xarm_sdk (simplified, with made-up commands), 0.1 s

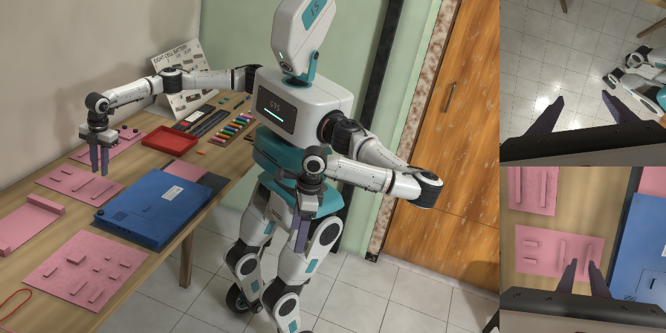R 612 -343 85, 0 0 -100, -51 86 0, 29. L 304 355 175, 0 -1 -100, -57 -82 1, 94. Base. Camera 1185 1168 1094, -55 -66 -51, -81 58 12
right.set_servo_cartesian([612.4, -343.1, 84.6, -180.0, -0.1, -149.4])
right.set_gripper_position(191)
left.set_servo_cartesian([304.1, 355.1, 174.9, 179.6, -0.6, -35.0])
left.set_gripper_position(625)
base.move(0.0, 0.0, 0.0)

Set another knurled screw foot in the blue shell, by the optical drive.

right.set_servo_cartesian([610.4, -345.6, 84.6, -180.0, -0.1, -147.9])
left.set_servo_cartesian([304.1, 355.2, 174.8, 179.6, -0.6, -35.0])
base.move(0.0, 0.1, 0.0)
